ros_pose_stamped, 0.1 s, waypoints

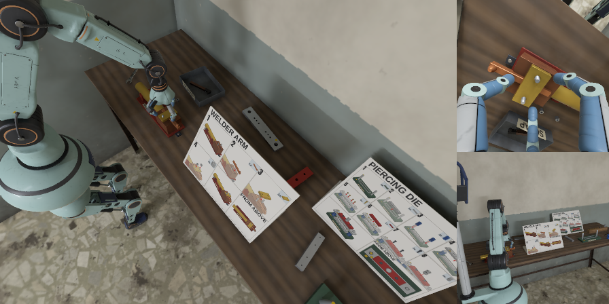R 418 -93 94, 0 -2 -100, -7 100 -2, 75, tips 0 -43 147, 41 23 147, -41 23 147. Base. Camera 213 -737 930, 32 36 -88, 81 -59 6
pose: {position: {x: 0.4177, y: -0.0926, z: 0.0941}, orientation: {x: 0.033, y: -0.999, z: 0.010, w: 0.001}}
gripper: {position: 0.0754}
thumb: {thumb_x: 0.0000, thumb_y: -0.0430, thumb_z: 0.1470}
index: {index_x: 0.0405, index_y: 0.0233, index_z: 0.1466}
middle: {middle_x: -0.0412, middle_y: 0.0234, middle_z: 0.1465}
base: {forward: 0.0000, left: 0.0000, turn_left: 0.000}

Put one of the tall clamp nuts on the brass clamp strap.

pose: {position: {x: 0.4177, y: -0.0925, z: 0.0945}, orientation: {x: 0.037, y: -0.999, z: 0.007, w: 0.001}}
gripper: {position: 0.0655}
thumb: {thumb_x: 0.0000, thumb_y: -0.0413, thumb_z: 0.1470}
index: {index_x: 0.0355, index_y: 0.0203, index_z: 0.1465}
middle: {middle_x: -0.0355, middle_y: 0.0202, middle_z: 0.1464}
base: {forward: -0.0001, left: 0.0003, turn_left: 0.000}
